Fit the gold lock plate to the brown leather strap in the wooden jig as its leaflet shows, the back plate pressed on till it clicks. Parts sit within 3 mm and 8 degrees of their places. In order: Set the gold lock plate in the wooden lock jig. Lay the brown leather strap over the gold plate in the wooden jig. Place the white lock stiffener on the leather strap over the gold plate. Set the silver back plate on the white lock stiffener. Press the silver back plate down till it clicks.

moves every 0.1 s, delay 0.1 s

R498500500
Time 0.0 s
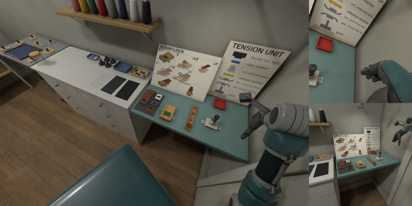C552 R595604302499600499575501567096t515488623i521606624m504606625r487607622l472604602e569620235

Rm500498500
Ri498500500m500481499r500489501l500498501
R499499500i496500500m500456485r500458494l502476507
Ri495500500m502446462r502437467l506446496
Rm502461457r503451448l507440468
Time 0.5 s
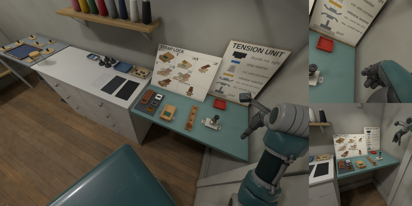C552 R595604302499600500575501567085t515488623i518605624m504571616r487575619l473588608e569620235

Ri498500500m502484470r502479458l505463455
Rl501490466
Rm500499494
Rm500500496r500500498l500502495
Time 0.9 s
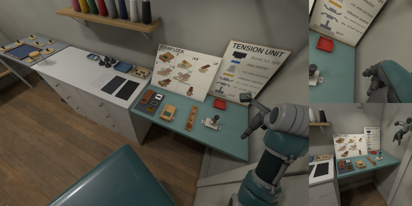C552 R595604302499600499575501567072t515488623i515605624m506544579r490540571l479538566e569620235

Rm500500497r500500498l500501497 B500504505
Rr500500498l501500498 B501515519
Rr500500498 B502529539
Rr500500498 B502542556
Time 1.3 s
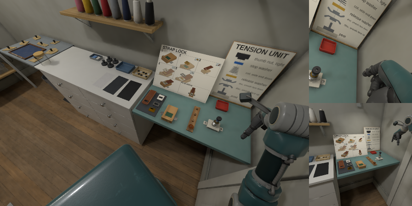C552 R595604303499600500575501567072t515488623i515606624m506544574r490539569l478539560e568620237

B501550565
Rr500501499 B501552566
B501547561
B501537549
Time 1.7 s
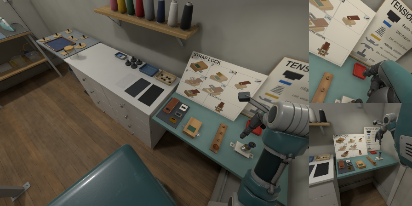C552 R594604302499600499574501567072t515488623i515606624m506544574r490540567l479539560e571620231

B500523531
hold
hold
hold
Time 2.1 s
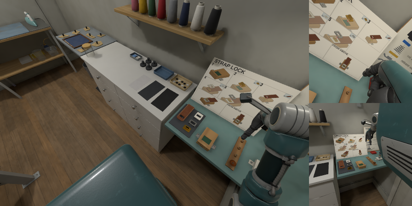C552 R595604301500600499575501567072t515488623i515606624m506544574r490540567l479539560e571620234

hold
hold
hold
hold
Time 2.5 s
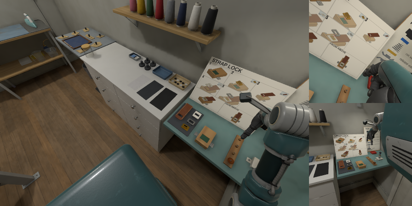C552 R595604302499600499575501567072t515488623i515606624m506544574r490540567l479539560e569620235

hold
hold
hold
R493503504500494500500t500501500i500499500e505500494
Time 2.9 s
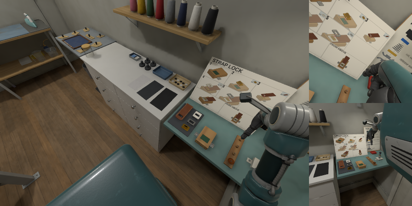C552 R595604302499600500575501567072t515488623i515606624m506544574r490540567l479539560e569620235

R486508508500487500500t500506502i500494502e510500487
R479513511500479500500t500511501i500489501e515500480
R474517514501474500500t500515501i500485501e518498477
R470519516501471500500i500489500e523494476
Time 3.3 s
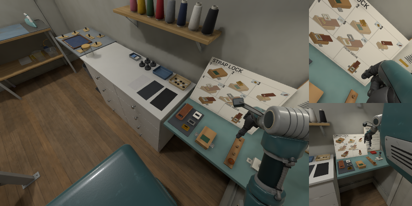C552 R589608306500600499559501581058t515497625i515596626m506544574r490540567l479539560e573620231

R469520517501470500500t500510500i500490500e520493480
R470519517501469500500t500511500i500488500e510496488
R470519517501469501500t500512500i500489500
R469520517501469501500t500510500i500496500
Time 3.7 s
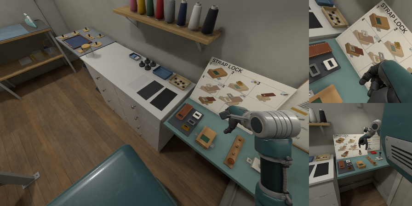C552 R578616312500600500521500598036t515511625i515580626m506544574r490540567l479539560e580618224

R469520517501469500500t500502500i500496500
R470519517501469500500t500502500
R470519517501469500500i500496499r500500499
R469519517501469500500t501510498i501489498m500500498r500500498l500501498e506491511
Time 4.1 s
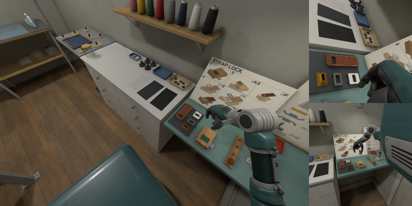C552 R568623318500600500483500599028t515517625i515576626m506544574r490540567l479539560e579618225

R470519517501470500500t500502500i500498500m500499500r500500499l500501500e507489514
R472520516501470501500i499503501m500500501
R473521516501470501500m500500501r500500501l500500501
R476522514501473500500
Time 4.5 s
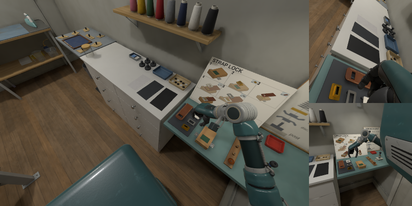C552 R555633325499600500439499579023t515520625i515573625m506543574r490540565l479540560e580614231

R480524511501479500500t500499500
R486524507501488500500
R492521504
R497513501
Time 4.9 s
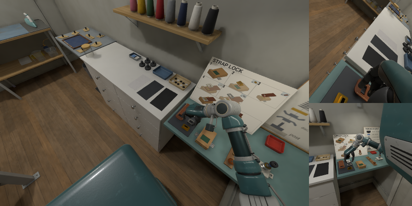C552 R548642329499600501421498561025t515519625i515574626m506543574r490540566l479539560e577613238

R498505500500500500500
hold
R498500500
hold
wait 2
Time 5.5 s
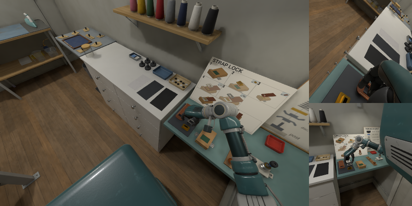C552 R548645330499600501421498561025t515519625i515574626m506543574r490540566l479539560e576614238

hold
R498499499
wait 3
R499508499t500504499i500496499
R499517499t500509499i501491499m500500497r500500498l500500498
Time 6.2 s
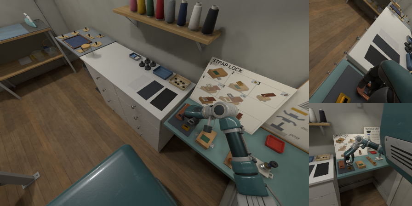C552 R547645330498600501421498561025t515519625i515574626m506543574r490540566l479539560e576614238

R499523498t500503500i500497500m500500499r500500499l500499500
R500523499t500498500i500502500m500500501r500500501
R500521498r500500501
R499517499
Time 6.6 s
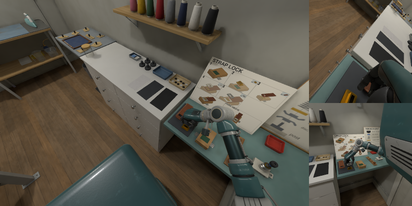C552 R547651329498600501421498561017t515525624i516569625m506543573r490540565l478539559e574617236

R499509500
hold
R499500500
Rt500502500i500499500
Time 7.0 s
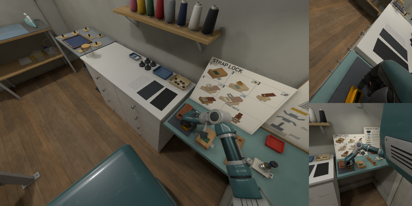C552 R548657329498600501421498561022t515521624i515572625m506543574r490540566l478538560e573618235

Rt500505500i500497500
hold
Rt500504500i500497500
Rt500503500i500497500
Rt500503500i500497500
Rt500503500i500496500
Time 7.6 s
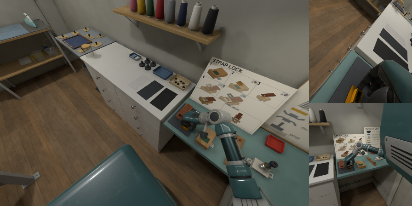C552 R548657329499600501421498561014t515527624i516569625m506543574r490540566l478538560e573618235

Rt500499500i499500500
Rt500506498i500494498m500500499r500500499l501501499
Rt501514496i502487496m500500497r500500497l501501497
Rt501518495i502483495
Rm500500497r500500497l501500497
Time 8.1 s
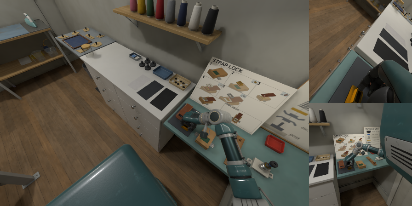C552 R548657329499600501421498561011t515529624i516567625m506543572r490540564l479539558e573618235

Rm500500497r500500497
Rm500500497r500500497l500500498
Rm500500497r500500497l500500498
R499498500m500500497l500500498
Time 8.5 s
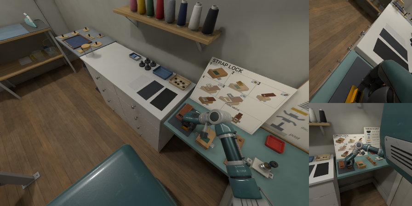C552 R548657329499600501421498561011t515529624i515566625m506543569r490540561l479539555e573618235

R499490500m500500497r500501497l500501498
R500481499
R504475496500500501500m500500497l500501498
R511475491499501502500
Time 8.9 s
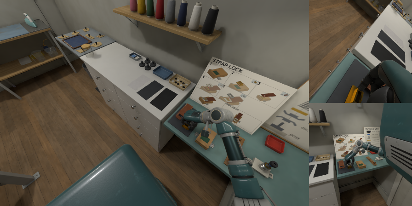C552 R548654329499600501421498561011t515529624i515566625m506544565r490541558l479540553e574617235

R523482483499502504500m500501498r500501499l500501499
R533492475498503506500
R540498470497503508500
R540500470497503508500m500501500r499501499
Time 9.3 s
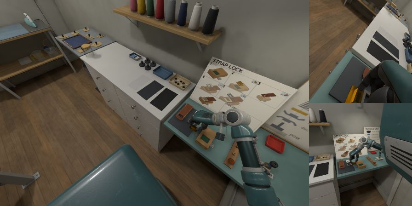C552 R558646321492600500423494564011t515529624i515566625m506544563r490542557l478541551e580615230

R534504475498502507500
R525508481498502505500
R514512489
R505513495
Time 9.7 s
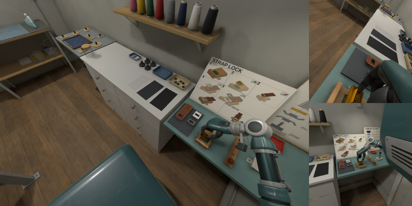C552 R571648312483598497426489567012t515529624i515566625m506545563r490542556l478542551e584615221

R500510499
hold
R499501500
hold
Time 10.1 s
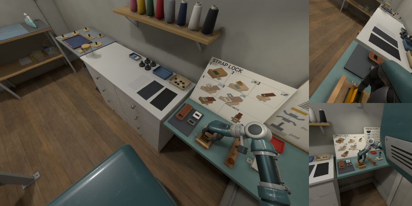C552 R572652311483598497426489567012t515529624i515566625m506545563r490542556l478542551e584616220

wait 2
R499500500
R499502500500500501500
R498504500
R498504500
R498503500499500499500
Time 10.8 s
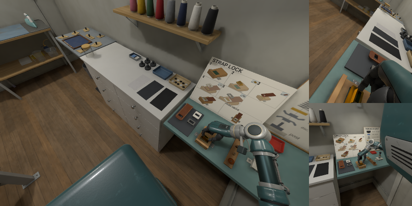C552 R572653311482598497426488567012t515529624i515566625m506545563r490542556l478542551e583616220

R499502500498500498500
R499501501497499496500
R498500501495499494500
R498500502496500494500
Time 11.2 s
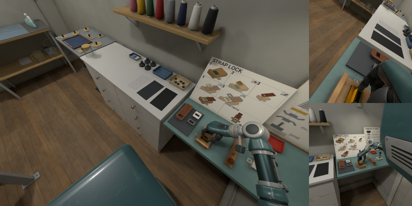C552 R572654311484599495426492566012t515529624i515566625m506545563r490542556l478542551e583616221

R498500502499500496500
R498500501502500497500
R498501499505500495500
R497502498507500494500
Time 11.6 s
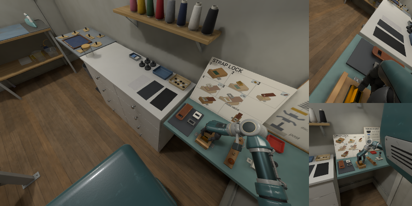C552 R572654311491599493425498566012t515529624i515566625m506545563r490542556l478542551e584615222

R497501498507500494500
R498501499504500496500
R498501499
hold
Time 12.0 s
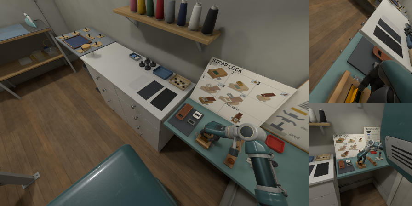C552 R572655311498600500425498566012t515529624i515566625m506545563r490542556l478542551e584617218

R498500500
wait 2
Rt500508498i502492498
Rt501500500i500499500
Rt500499500i500501500
Rt500499500i500502500
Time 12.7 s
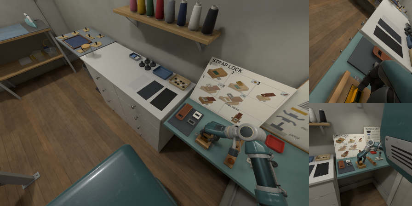C552 R572655311498600500425498566014t515528624i515567625m506545563r490542556l478542551e583617217

Rt500498500i500502500
Rt500498500i500503500
Rt500497500
Rt500497500i500501500
Rt500497500i500499500
hold
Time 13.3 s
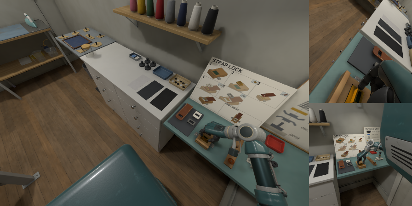C552 R572655311498600500425498566019t515524624i515571625m506545563r490542556l478542551e583617217

R499499500t500499500
Rt500501500
Rt500499500m500500501r500500501l500500501
Ri500501500m500499505r500500503
Ri500502500m500498507r500499504l501498505
Rt500499500m500498508r500498507l501499503
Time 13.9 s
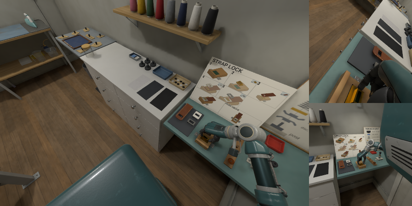C552 R572655311498600500425498566020t515522624i515570625m506544566r490542558l478541552e583617217

R498499500m500500506r500500504l501497504
Rm500500502r500501503l501498503
Rm500501502r500500502
R498494501t500493501i500507501r500499503
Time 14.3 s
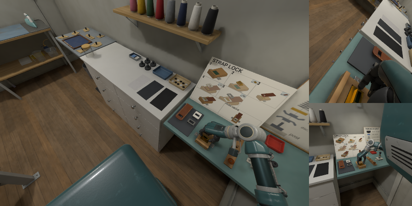C552 R571655311498600500425498566021t515522624i515572625m506543572r490541563l479538557e583617217

R497484503t500487501i500512501r500500502l500501501
R491478513i500511500r500500501
R482481528l500501501
R475488542
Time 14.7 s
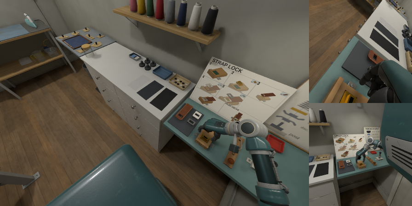C552 R570650313498600501425498566037t515511625i515583626m506544574r490541566l479539559e584615220

R471494548501500500500
R470498549
R469499548
R470499548
